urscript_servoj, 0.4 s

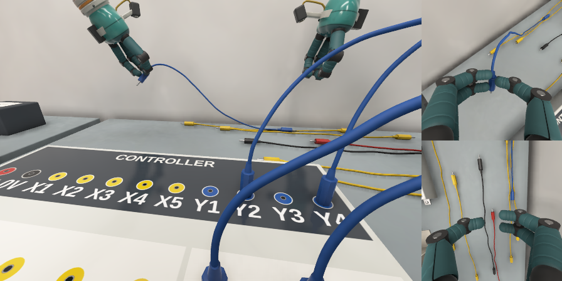R joints 108 62 -74 73 103 -87 46, 611 -230 953, 3 14 -99, 98 -20 0, 22, tips 0 -20 129, 12 19 130, -12 19 130. L joints 117 64 -95 77 117 -49 72, 677 165 961, 35 -42 -84, -76 -66 1, 5, tips 0 14 131, 12 -7 131, -12 -11 131. Torso joints 417. Base. Head 0 23. Camera 193 1 983, 92 0 -39, 0 -100 0
servoj([1.8831, 1.0891, -1.2977, 1.2719, 1.7968, -1.5198, 0.8093]) # right
rq_move(210) # right
set_thumb([0.000, -0.020, 0.129]) # right
set_index([0.012, 0.019, 0.130]) # right
set_middle([-0.012, 0.019, 0.130]) # right
servoj([2.0384, 1.1236, -1.6536, 1.3473, 2.0490, -0.8594, 1.2516]) # left
rq_move(244) # left
set_thumb([0.000, 0.014, 0.131]) # left
set_index([0.012, -0.007, 0.131]) # left
set_middle([-0.012, -0.011, 0.131]) # left
set_torso([0.417])
set_base([0.000, 0.000, 0.0000])
set_head([0.0008, 0.4010])

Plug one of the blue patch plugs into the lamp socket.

servoj([1.8815, 1.0931, -1.2967, 1.2761, 1.7971, -1.5172, 0.8094]) # right
rq_move(211) # right
servoj([2.0409, 1.1226, -1.6550, 1.3489, 2.0468, -0.8600, 1.2556]) # left
rq_move(255) # left
set_thumb([0.000, -0.006, 0.115]) # left
set_index([0.012, 0.006, 0.123]) # left
set_middle([-0.012, 0.007, 0.120]) # left
set_base([-0.005, 0.050, 0.1156])
